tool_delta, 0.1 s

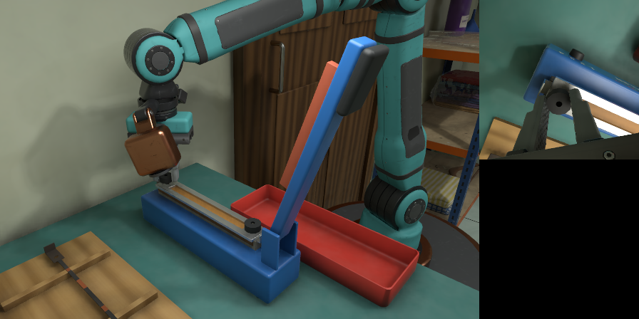R -144 336 632, 0 100 0, 100 0 -7, 25. Camera 442, 0 43 90, 100 0 0

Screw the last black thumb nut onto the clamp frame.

R500500499500500571492
